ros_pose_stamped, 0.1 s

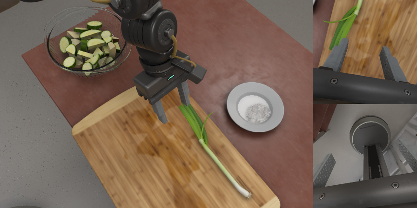R 387 -14 302, 0 0 -100, 0 -100 0, 110. L 602 403 130, 25 -23 -94, -67 -75 0, 55. Camera 618 88 743, -8 46 -88, 99 13 -2
right_pose: {position: {x: 0.3869, y: -0.0141, z: 0.3024}, orientation: {x: 1.000, y: 0.000, z: 0.000, w: 0.001}}
right_gripper: {position: 0.1100}
left_pose: {position: {x: 0.6020, y: 0.4029, z: 0.1296}, orientation: {x: 0.920, y: -0.351, z: 0.159, w: 0.063}}
left_gripper: {position: 0.0550}

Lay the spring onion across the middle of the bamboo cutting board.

right_pose: {position: {x: 0.3863, y: -0.0149, z: 0.3027}, orientation: {x: 1.000, y: 0.000, z: 0.000, w: 0.000}}
left_pose: {position: {x: 0.6495, y: 0.3722, z: 0.1166}, orientation: {x: 0.914, y: -0.382, z: 0.124, w: 0.050}}
